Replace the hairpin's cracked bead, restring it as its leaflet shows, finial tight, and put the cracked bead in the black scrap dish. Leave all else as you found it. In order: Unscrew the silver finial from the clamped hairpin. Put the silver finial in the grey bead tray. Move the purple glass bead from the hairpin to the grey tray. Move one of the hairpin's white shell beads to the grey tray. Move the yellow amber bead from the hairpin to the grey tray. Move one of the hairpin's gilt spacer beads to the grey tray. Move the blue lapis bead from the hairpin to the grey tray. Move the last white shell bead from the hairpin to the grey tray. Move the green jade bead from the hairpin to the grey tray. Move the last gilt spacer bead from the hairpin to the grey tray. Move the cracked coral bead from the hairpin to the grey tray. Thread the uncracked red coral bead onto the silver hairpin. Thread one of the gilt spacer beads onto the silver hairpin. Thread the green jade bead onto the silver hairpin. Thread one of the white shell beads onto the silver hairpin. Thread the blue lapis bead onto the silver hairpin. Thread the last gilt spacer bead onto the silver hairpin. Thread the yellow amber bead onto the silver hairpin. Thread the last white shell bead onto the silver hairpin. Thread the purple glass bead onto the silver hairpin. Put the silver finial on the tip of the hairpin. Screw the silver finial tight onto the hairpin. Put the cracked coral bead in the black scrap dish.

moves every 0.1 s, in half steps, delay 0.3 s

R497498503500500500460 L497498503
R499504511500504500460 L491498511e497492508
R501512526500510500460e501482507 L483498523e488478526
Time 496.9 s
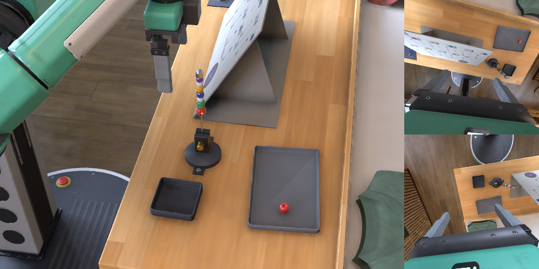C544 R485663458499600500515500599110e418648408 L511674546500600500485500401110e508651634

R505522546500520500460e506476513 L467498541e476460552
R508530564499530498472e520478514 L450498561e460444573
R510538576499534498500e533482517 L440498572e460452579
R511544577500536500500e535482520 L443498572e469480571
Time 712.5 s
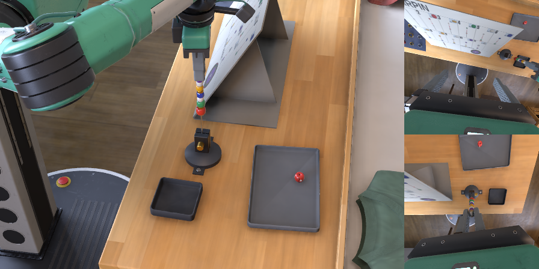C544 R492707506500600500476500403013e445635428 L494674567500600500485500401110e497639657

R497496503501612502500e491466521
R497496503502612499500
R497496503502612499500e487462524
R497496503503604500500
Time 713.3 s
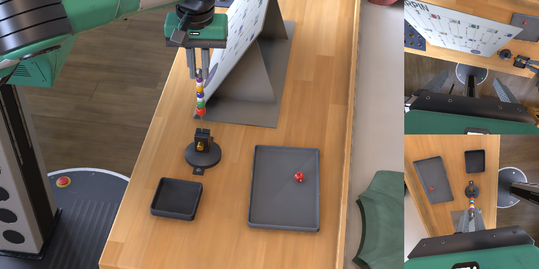C544 R492708506500600499402500520013e439621436 L494674567500600500485500401110e497639657

R498496504500498500512
hold
hold
hold
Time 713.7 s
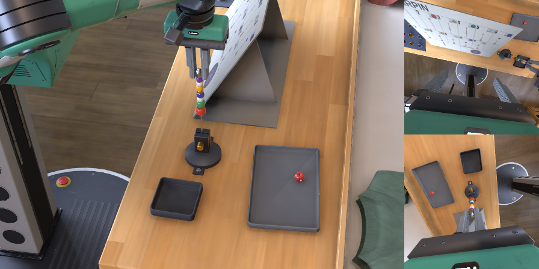C544 R492707506500600499402500522014e439620436 L494674567500600500485500401110e497639657

R499500498500476500500
R499500498500432500500
R497500500500400500500
R497498500500388500500e516536479
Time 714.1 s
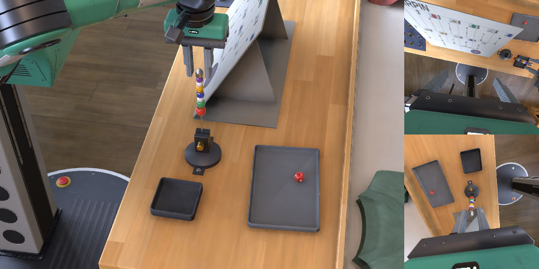C544 R492707506500600500401500515025e440621435 L494674567500600500485500401110e497639658

R497498500499388498500
R498498501499388498500
R498500501499388498500
R498500501498388501500e514532488
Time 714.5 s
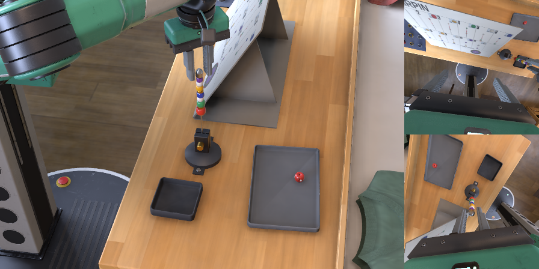C544 R492707506500600500420500440025e442629430 L494674567500600500485500401110e497639658

R497498500498388501500
R498498501499388498500
R498498501499388498500e512528490
R496500501500390500500
